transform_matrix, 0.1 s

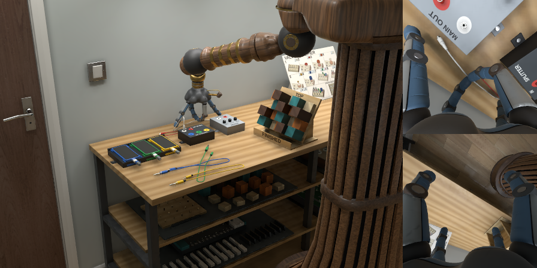R 411 -497 283, 0 0 -100, 0 100 0, 195, tips 0 -110 179, 109 0 179, 0 109 179, -109 0 179. L 808 323 30, 0 0 -100, -98 -21 0, 0, tips 0 8 164, 134 0 168, 0 -8 164, -132 0 168. Base. Camera -1331 1165 938, 85 -34 -39, -38 -93 -1
right matrix: -1.000 0.000 -0.002 0.411 0.000 1.000 0.000 -0.497 0.002 0.000 -1.000 0.283; gripper: 0.195; thumb: 0.000 -0.110 0.179; index: 0.109 0.000 0.179; middle: 0.000 0.109 0.179; ring: -0.109 0.000 0.179
left matrix: 0.215 -0.977 0.002 0.808 -0.977 -0.215 0.000 0.323 0.000 -0.002 -1.000 0.030; gripper: 0.000; thumb: 0.000 0.008 0.164; index: 0.134 0.000 0.168; middle: 0.000 -0.008 0.164; ring: -0.132 0.000 0.168
base: 0.000 0.000 0.000

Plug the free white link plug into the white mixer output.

right matrix: -1.000 0.000 -0.003 0.411 0.000 1.000 0.000 -0.497 0.003 0.000 -1.000 0.283
left matrix: 0.216 -0.976 0.005 0.808 -0.976 -0.216 0.001 0.323 0.000 -0.005 -1.000 0.030; thumb: 0.000 0.004 0.161; index: 0.139 0.000 0.164; middle: 0.000 -0.003 0.160; ring: -0.132 0.000 0.169
